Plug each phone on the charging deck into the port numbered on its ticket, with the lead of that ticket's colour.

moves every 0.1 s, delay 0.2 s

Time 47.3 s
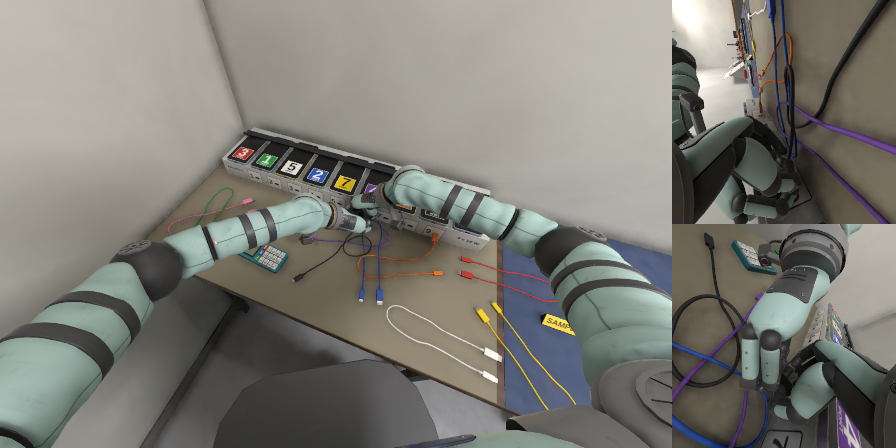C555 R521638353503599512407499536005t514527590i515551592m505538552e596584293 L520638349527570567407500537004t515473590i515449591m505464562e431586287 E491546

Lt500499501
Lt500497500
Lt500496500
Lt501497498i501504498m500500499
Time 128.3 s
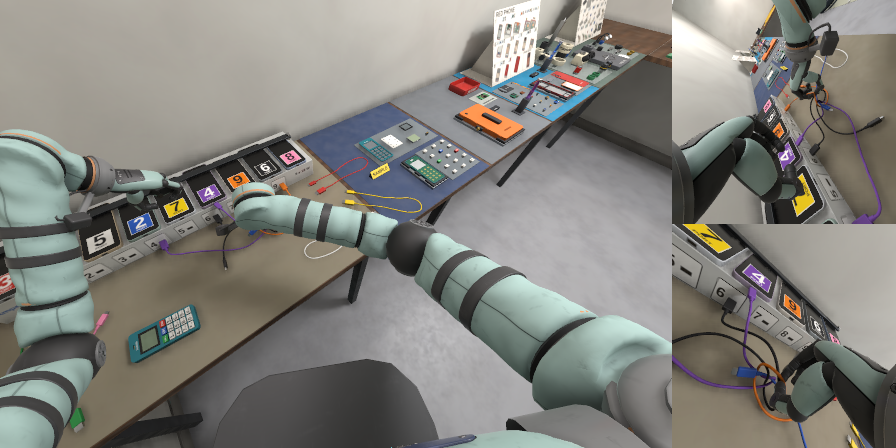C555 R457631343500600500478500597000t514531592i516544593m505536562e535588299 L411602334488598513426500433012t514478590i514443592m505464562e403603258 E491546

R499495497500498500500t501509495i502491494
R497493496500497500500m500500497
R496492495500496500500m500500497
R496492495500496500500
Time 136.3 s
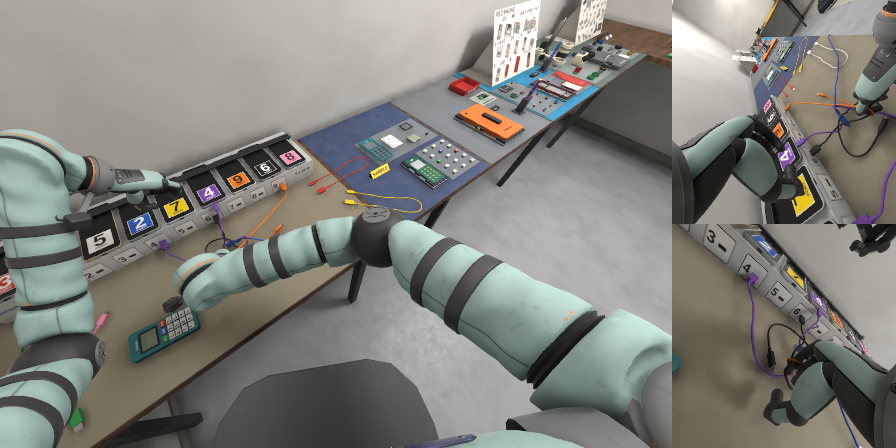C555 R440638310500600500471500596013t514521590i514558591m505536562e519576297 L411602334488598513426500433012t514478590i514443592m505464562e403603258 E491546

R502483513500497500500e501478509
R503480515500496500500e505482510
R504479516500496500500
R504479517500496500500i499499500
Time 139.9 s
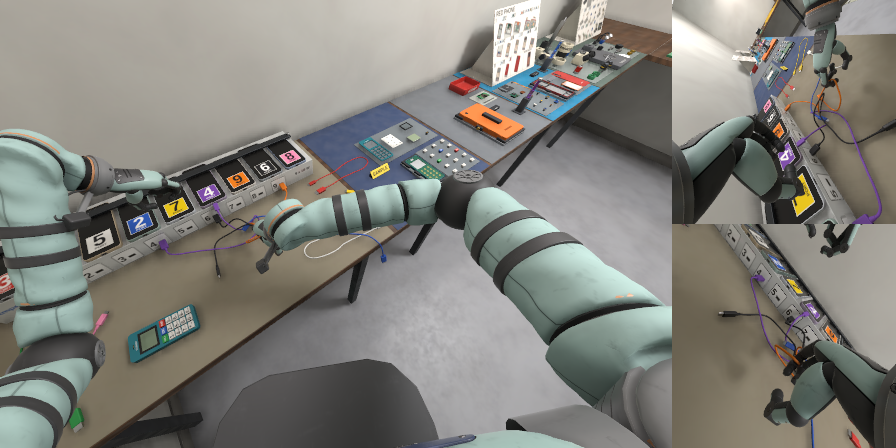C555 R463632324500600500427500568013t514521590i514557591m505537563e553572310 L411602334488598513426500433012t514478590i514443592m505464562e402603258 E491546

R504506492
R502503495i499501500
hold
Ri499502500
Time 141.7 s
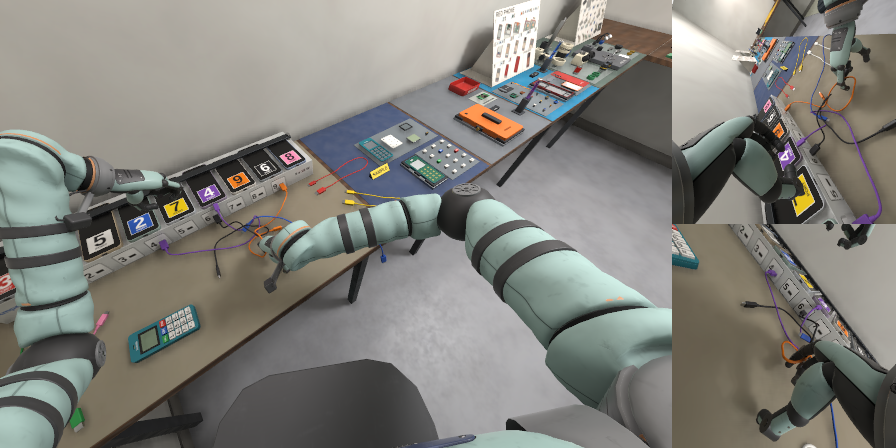C555 R466639319500600500427500568044t513501600i512578601m505536562e555577309 L411602334488598513426500433012t514478590i514443592m505464562e403603258 E491546

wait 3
R501498500
R500497501
R498496503
R497495505
R496494505
R496491505
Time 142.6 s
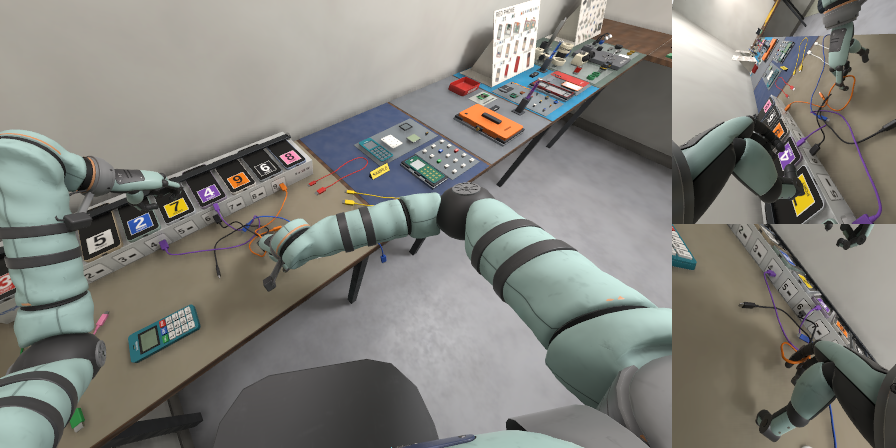C555 R465638320500600500427500568044t513500600i512578601m505536562e554576309 L411602334488598513426500433012t514478590i514443592m505464562e402603258 E491546

R497488505
R497485505
R498483504
R498482504
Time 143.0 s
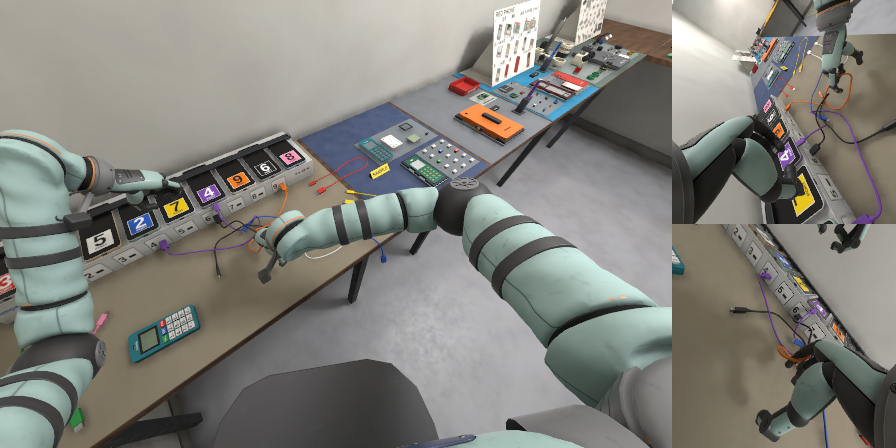C555 R463635322500600500427500568044t513500600i512578601m505536562e553574310 L411602334488598513426500433012t514478590i514443592m505464562e403603258 E491546

R498483503
R498486502
R499490501
R500495500
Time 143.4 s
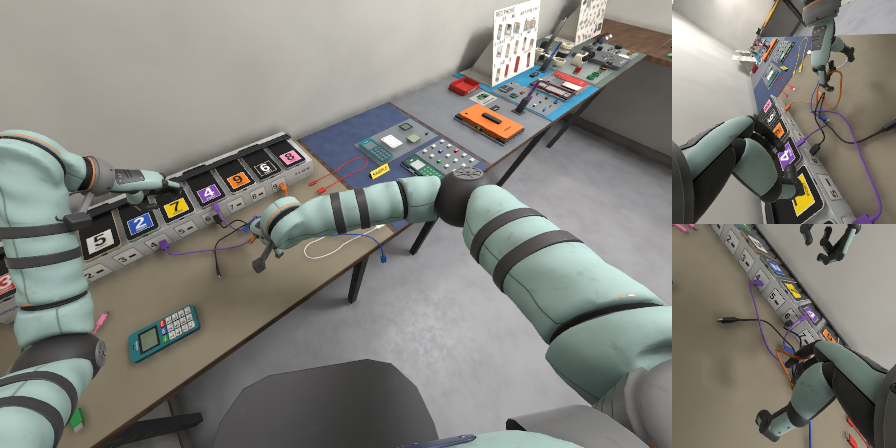C555 R462628324500600500427500568044t513500600i512578601m505536562e552570311 L411602334488598513426500433012t514478590i514443592m505464562e403604258 E491546

hold
hold
hold
hold
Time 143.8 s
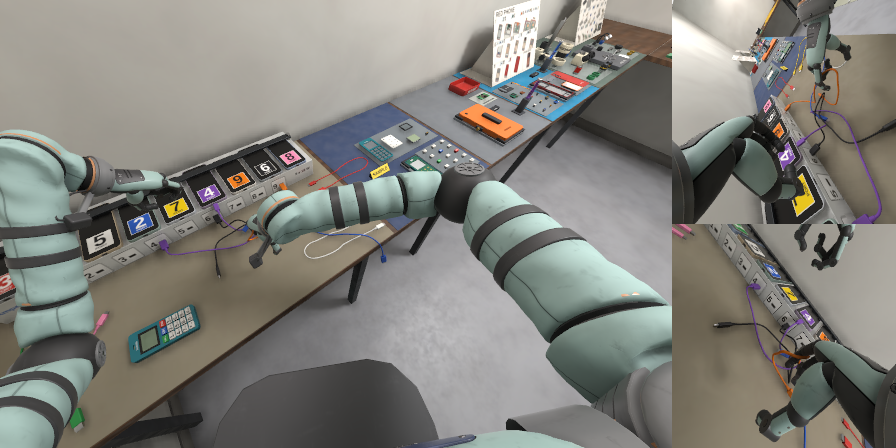C555 R461626325500600500427500568044t513500600i512578601m505536562e552568312 L411602334488598513426500433012t514478590i514443592m505464562e403603258 E491546

hold
hold
Ri503497502m499497499
Rm499500503
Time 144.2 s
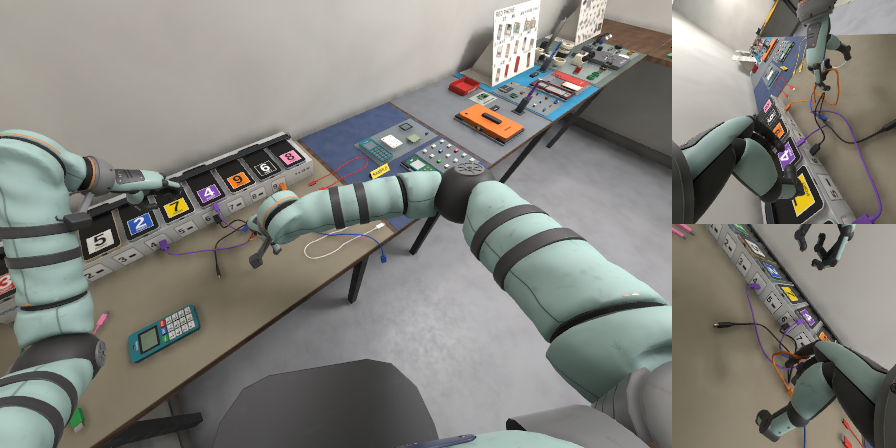C555 R461626325500600500427500568044t513500600i512578601m505536562e552568312 L411602334488598513426500433012t514478590i514443592m505464562e403603258 E491546

Ri503497502m499501504
Ri503497501m500501504
Ri502497501m500501504
Ri501497501m500502504
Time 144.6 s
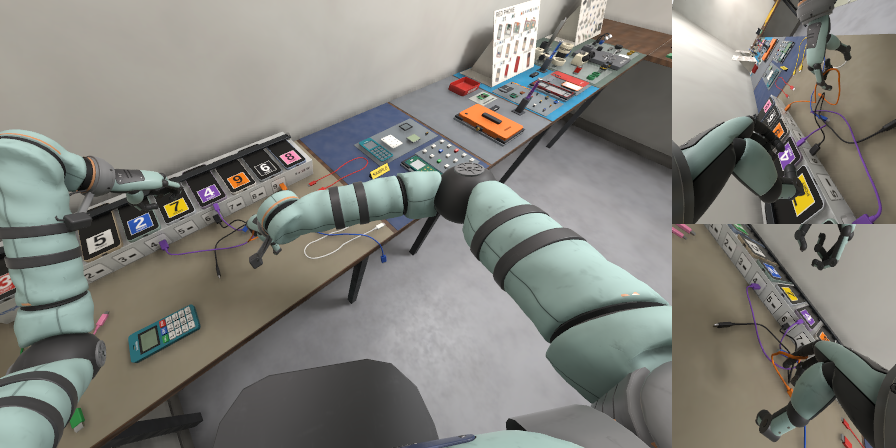C555 R461626325500600500427500568043t513500600i515576603m504536564e552568312 L411602334488598513426500433012t514478590i514443592m505464562e403603258 E491546

Rm500502504
Ri500499501m500502504
Rm500502504
Ri500501501m500502504
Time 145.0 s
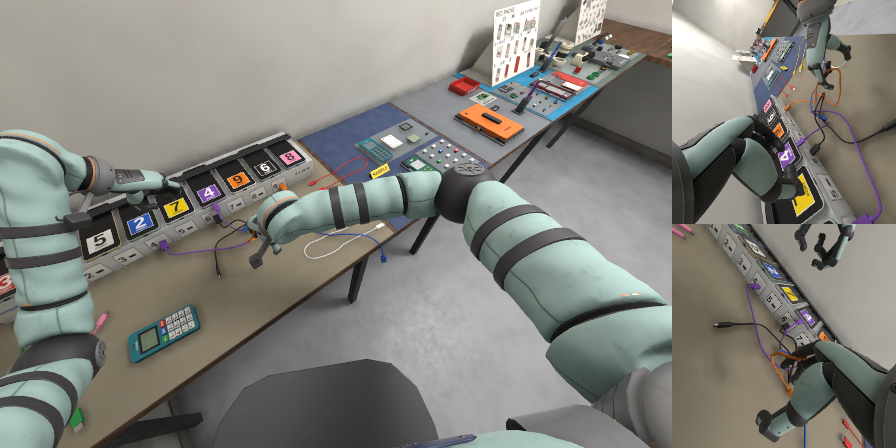C555 R461626325500600500427500568042t513500600i517573604m504537569e552568312 L411602334488598513426500433012t514478590i514443592m505464562e403603258 E491546

Rm500502504
Ri500502500m500503504
Ri500502500m500503504
Rm500503504
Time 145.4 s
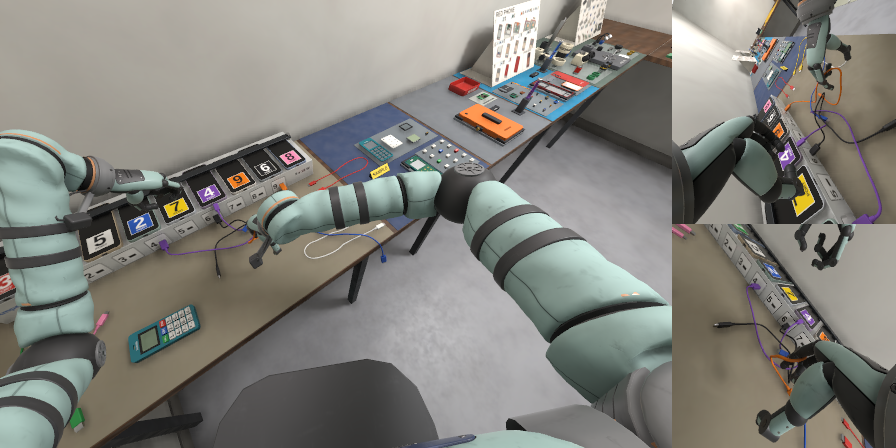C555 R461626325500600500427500568044t513500600i517574605m505539574e552568312 L411602334488598513426500433012t514478590i514443592m505464562e403603258 E491546

Rm500503504
Ri500501500m499503504
Rm499503504
Rm500504504
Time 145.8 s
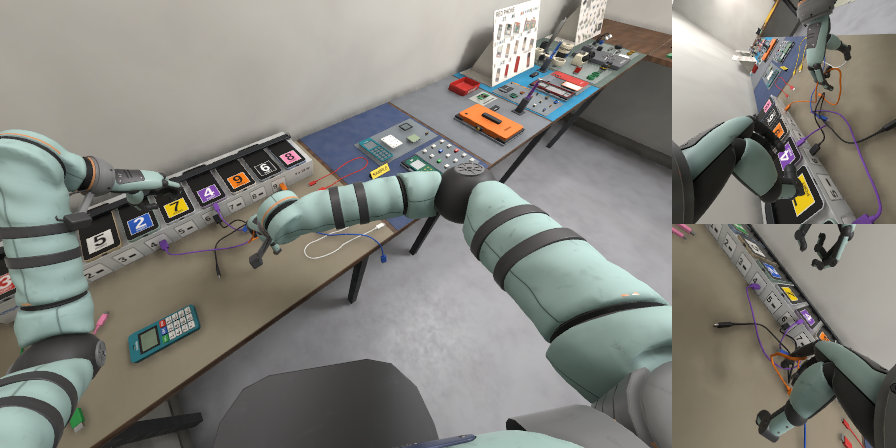C555 R461626325500600500427500568046t513500600i517576605m504543578e552568312 L411602334488598513426500433012t514478590i514443592m505464562e403603258 E491546

Rm500504504
Rm500504504
Rm500504504
Rm500504503
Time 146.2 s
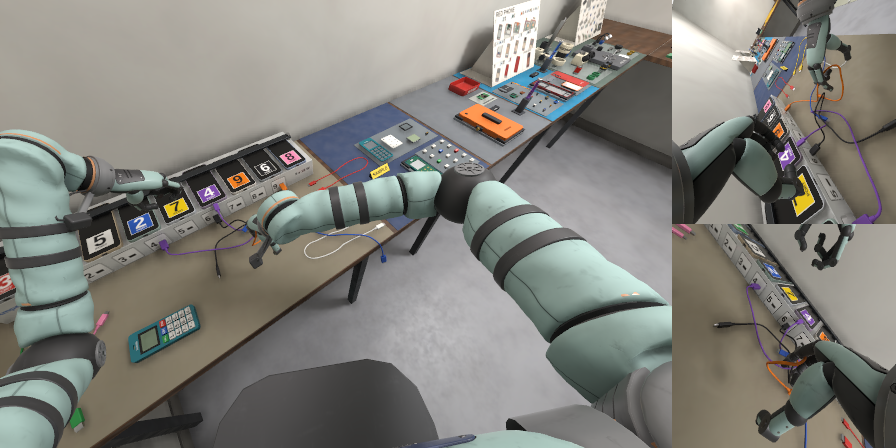C555 R461626325500600500427500568049t513500600i517576605m504547583e552568312 L411602334488598513426500433012t514478590i514443592m505464562e403603258 E491546

Rm500505503
Rm500505503
Rm500505503
Rm500505503
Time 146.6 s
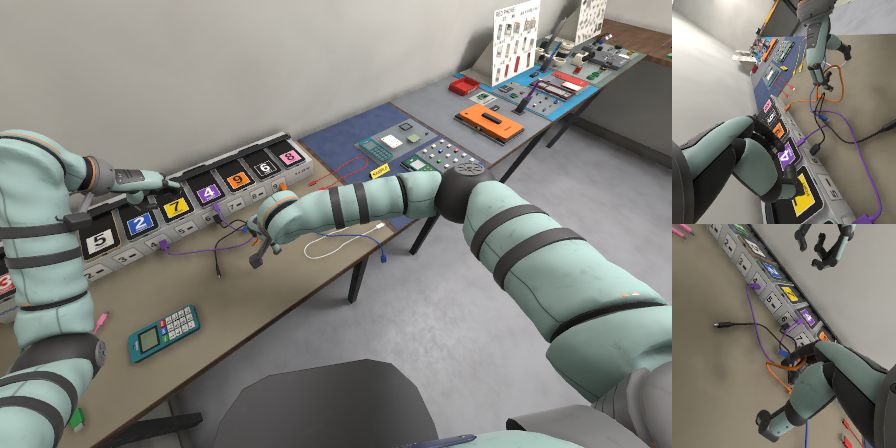C555 R461626325500600500427500568051t513500600i517577605m504551587e552568312 L411602334488598513426500433012t514478590i514443592m505464562e403603258 E491546

Rm500505503
Rm500505503
Rm500505503
Rm500506502
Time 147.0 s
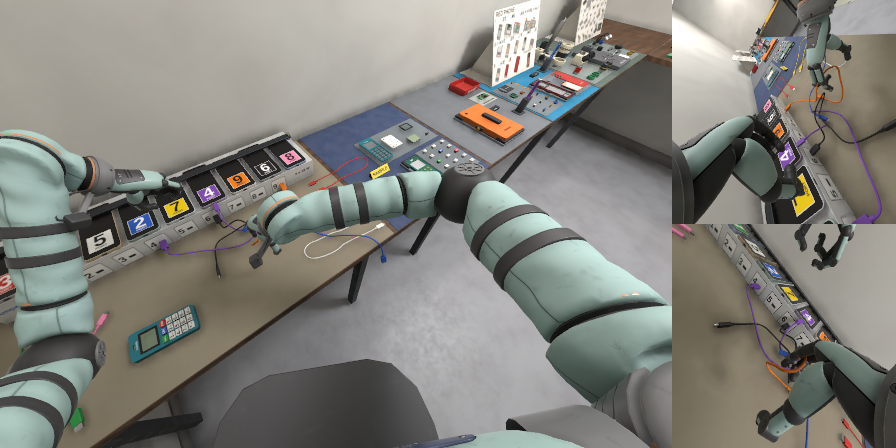C555 R461626325500600500427500568054t513500600i517577605m504556591e552568312 L411602334488598513426500433012t514478590i514443592m505464562e403603258 E491546

Rm500506502
Rm500506502
Rm500506502
Rm500506502
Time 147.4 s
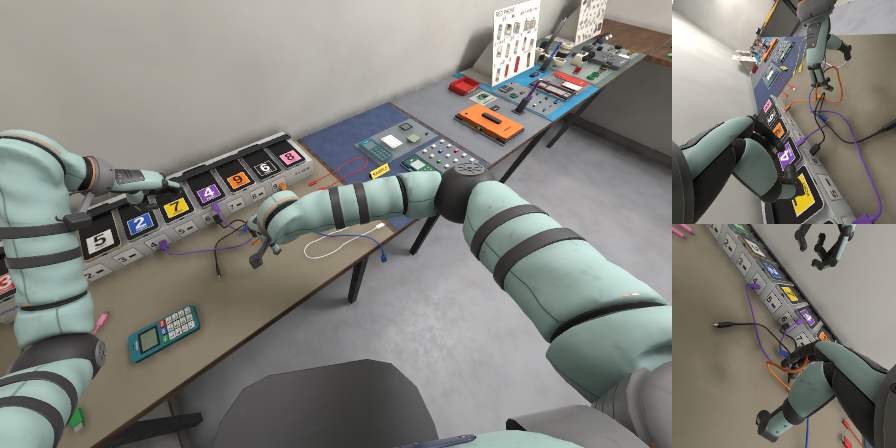C555 R461626325500600500427500568057t513500600i517577605m504563594e552568312 L411602334488598513426500433012t514478590i514443592m505464562e403603258 E491546

Rm500506501
Ri500501500m500497502
Ri500505499m499497502
Ri501507499
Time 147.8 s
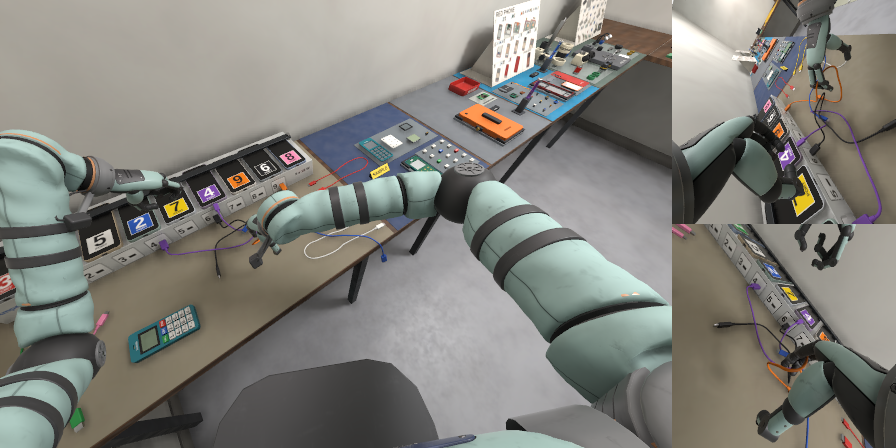C555 R461626325500600500427500568060t513500600i517576605m503569596e552568312 L411602334488598513426500433012t514478590i514443592m505464562e403603258 E491546

Ri501507499m500497502
Ri501507498m500497502
Ri501507498
Ri501507498m500497501
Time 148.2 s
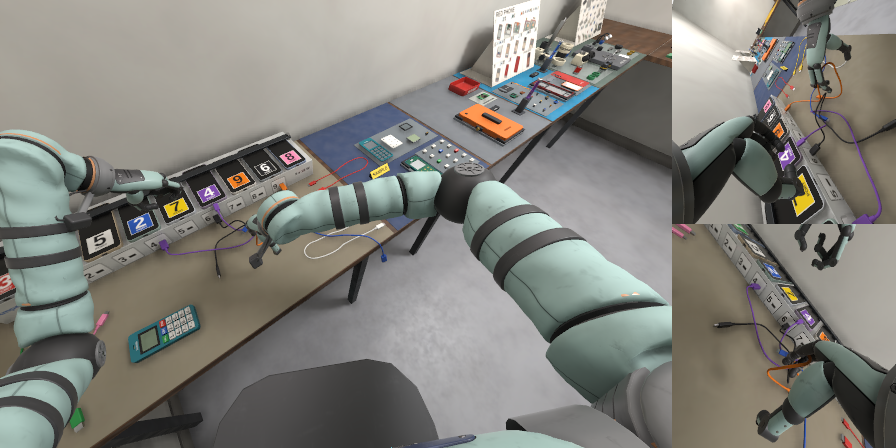C555 R461626325500600500427500568062t512500600i518583604m503566598e552568312 L411602334488598513426500433012t514478590i514443592m505464562e403603258 E491546

Ri500507498m500497501
Ri500507497m500497501
Ri500507497m500497501
Rm500497501
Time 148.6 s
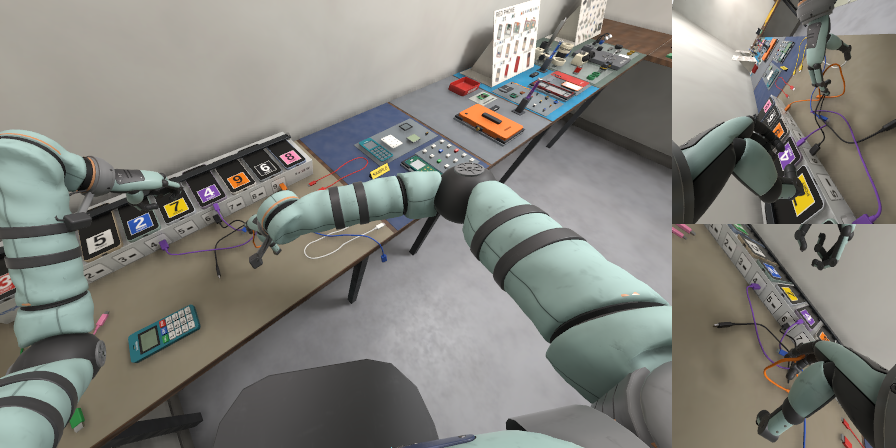C555 R461626325500600500427500568064t513500600i519591602m503563600e552568312 L411602334488598513426500433012t514478590i514443592m505464562e403603258 E491546

Rm500497501
Rm500497501
Ri500501500m500497501
Rm500497501
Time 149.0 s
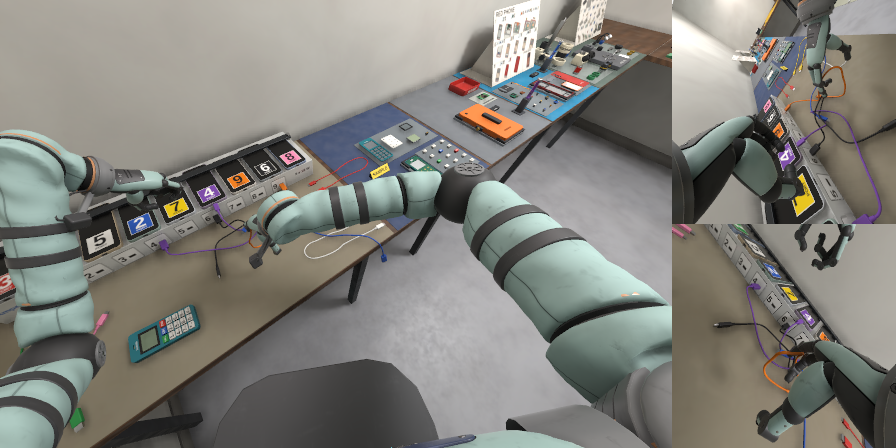C555 R461626325500600500427500568065t512500600i519597599m503559602e552568312 L411602334488598513426500433012t514478590i514443592m505464562e403603258 E491546

Ri500501500m500497501
R501495499i500502499m500497501
R501492499m500497501
R501488499i500502499m500496501
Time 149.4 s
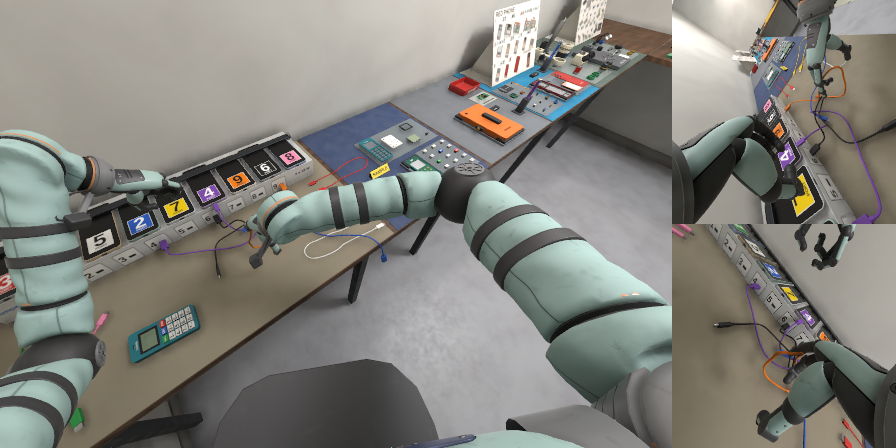C555 R461626325500600500427500568064t512500600i519598599m503556603e552568312 L411602334488598513426500433012t514478590i514443592m505464562e403603258 E491546

R501484499
R501482500m500496501e500486504
R501482500i500501500m501496500
R501482499m501496500
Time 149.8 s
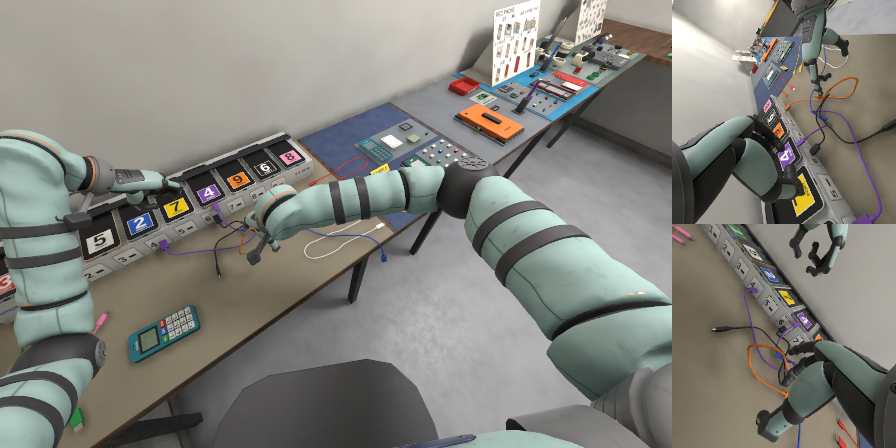C555 R461622325500600500427499568063t512500600i519601598m503552604e552566312 L411602334488598513426500433012t514478590i514443592m505464562e403603258 E491546

R501482499m501495499
R501482499i500502499m500495498
R501482499i500503498m500495498
R501486499
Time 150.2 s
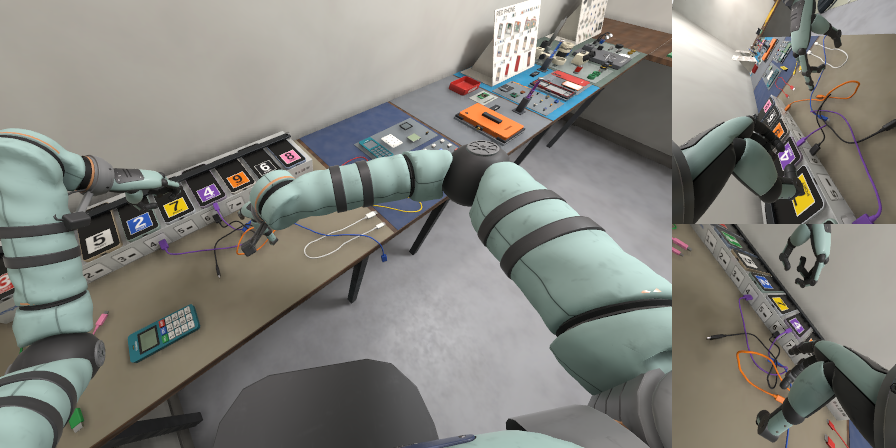C555 R461614325499600500427499568062t512500600i519602598m504548604e552560313 L411602334488598513426500433012t514478590i514443592m505464562e402603258 E491546

R501490499m500498499
hold
Rm500499500
hold
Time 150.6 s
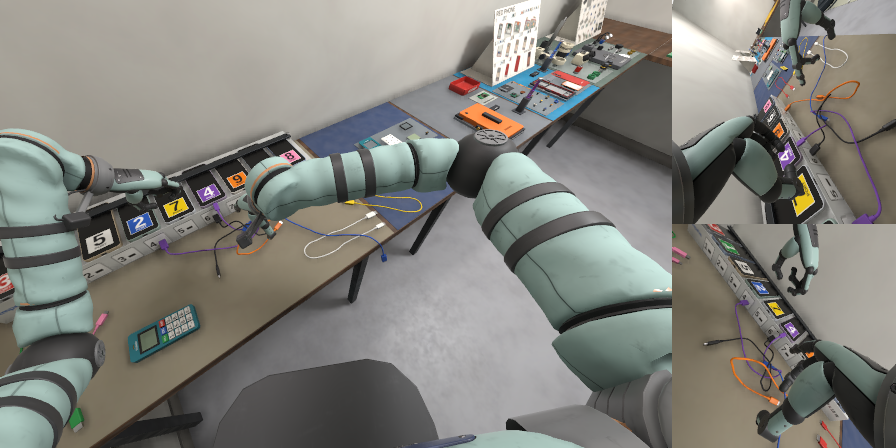C555 R461609325500600500427500568061t513500600i519604596m504543602e552556314 L411602334488598513426500433012t514478590i514443592m505464562e402603258 E491546

R501498499
Rt500502498i496486506m500494492
R498499498500496500500t500508492i493471502m501491469
R494501497501492499500t500513490i494467494m502496461
R487503496501485499500t501513492i498476490
R481504494502479499500t501511496i500486492
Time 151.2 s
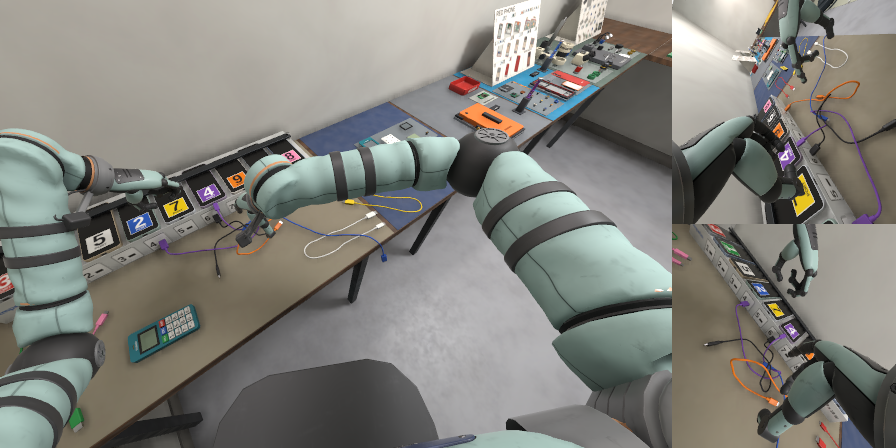C555 R460608325500600500425500567048t513503598i515592601m504536592e552556314 L411602334488598513426500433012t514478590i514443592m505464562e402603258 E491546

R475506492502473499500t501507499i501489498
R471508491502468500500t501506500i501489500
R470508491503466500500i501495500
R471508491504466500500i501495500
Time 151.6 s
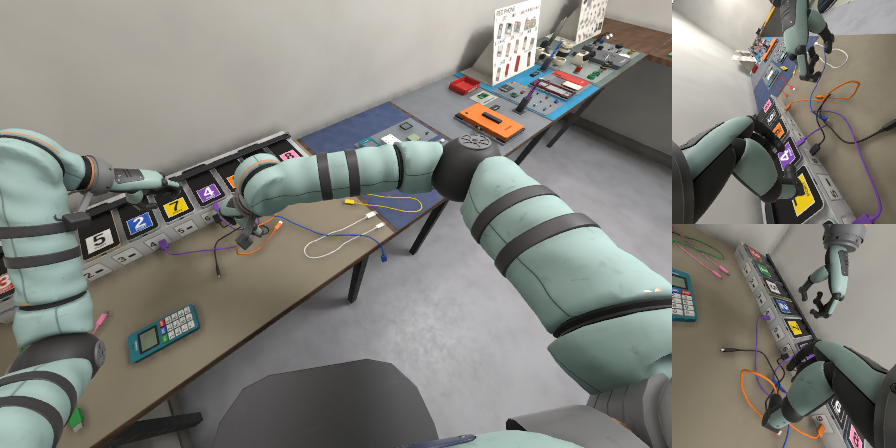C555 R452611323502600503409501541022t513517591i513565591m505537562e546558313 L411602334488598513426500433012t514478590i514443592m505464562e402603258 E491546

R471508491503467501500t500500499i500498500
R472509491503468501500t500501500
R477512492503473501500t500499500
R483515494502479501500t500501499i500497499
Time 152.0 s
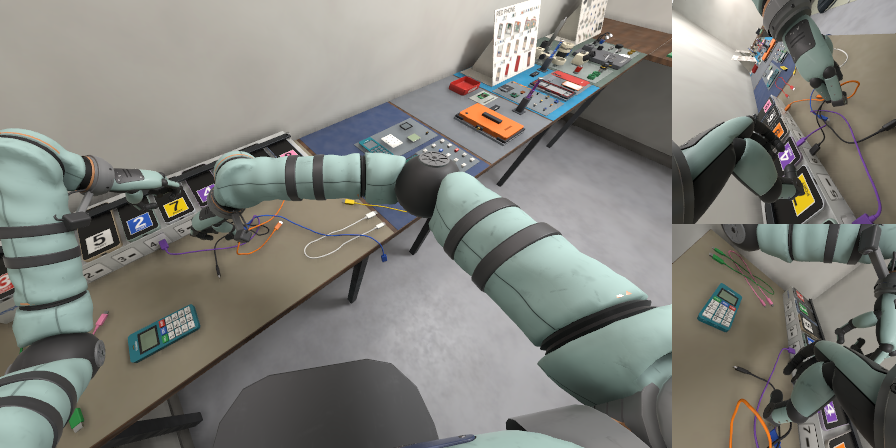C555 R438615319500600507400500492014t514520591i514558591m505537562e533563309 L411602334488598513426500433012t514478590i514443592m505464562e402603258 E491546

R490518496502486501500t500501500i500499500e476507484
R496521497502493501500t500502499i500498499e484503489 Le504500503
R499520499t500501500i500501500e489504491
R501518499e492505492
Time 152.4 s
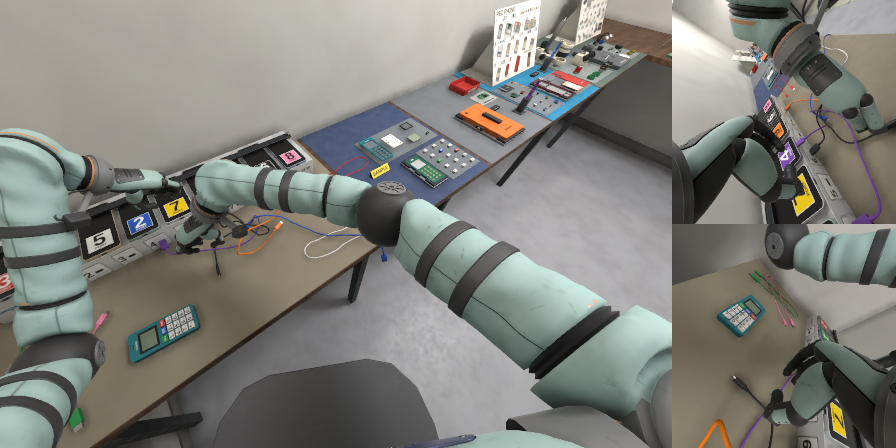C555 R430623317496600508408500460013t514521590i514556591m505537562e520569301 L411602334488598513426500433012t514478590i514443592m505464562e403603258 E491546

R502513499e494504494
R502508499e495502496
Re496501497
hold
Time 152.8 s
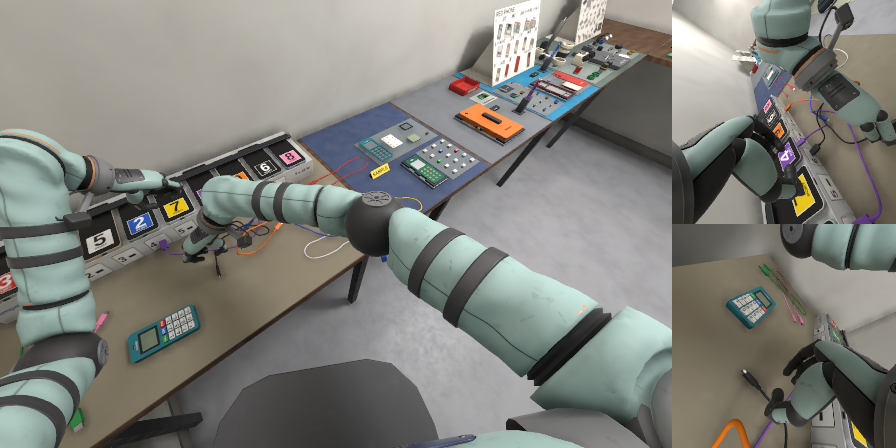C555 R429631317496599509409500458012t514522590i514556591m505537562e516570298 L411602334488598513426500433012t514478590i514443592m505464562e403604259 E491546

R502498499
hold
hold
R502501497
R502505495e499501500
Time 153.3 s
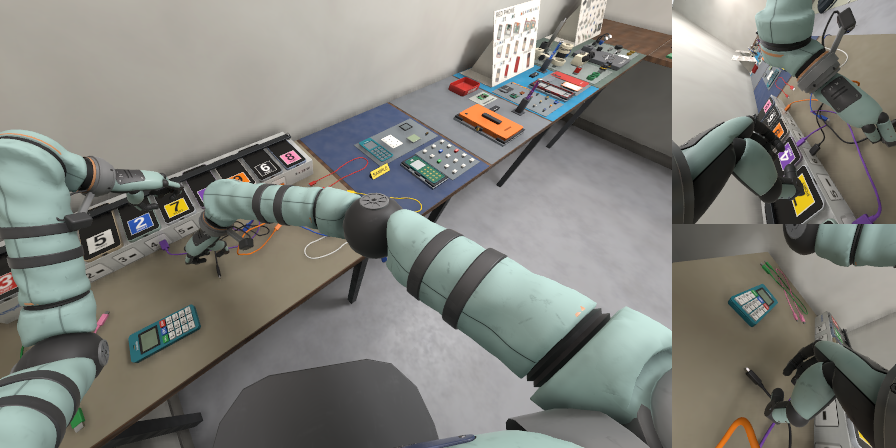C555 R429633317496599509409500458012t514522590i514557591m505537562e516571298 L411602334488598513426500433012t514478590i514443592m505464562e403604259 E491546

R503510492e500502500
R504514491500501500500e502505499
R504513492e501508497
R503511495e499509494
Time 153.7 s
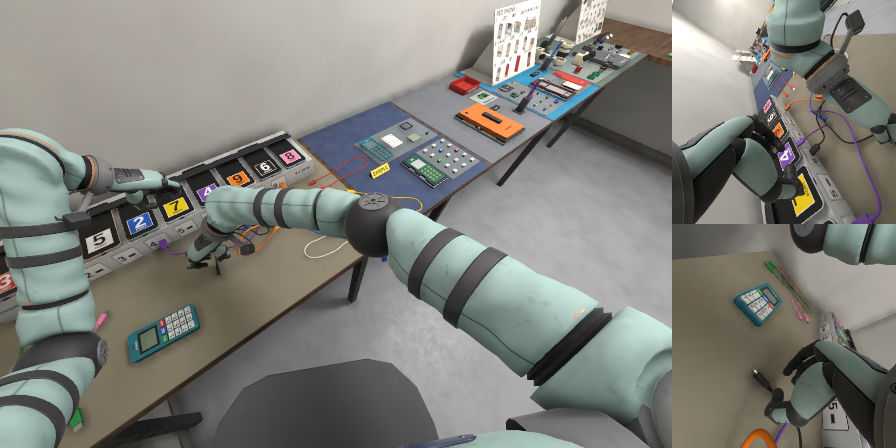C555 R430636315496599509409500459012t514522590i514557591m505537562e517571298 L411602334488598513426500433012t514478590i514443592m505464562e403604259 E491546

R502509497e496507493
R502508498
R502506499
R502503499
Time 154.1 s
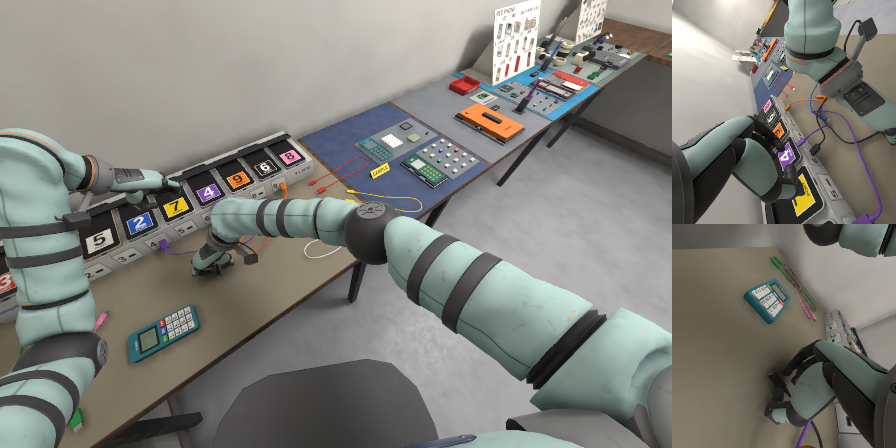C555 R430642313496599509409500459012t514522590i514557591m505537562e516574297 L411602334488598513426500433012t514478590i514443592m505464562e403604259 E491546

R502501499
Rt500500501i499500502
hold
Ri500501502
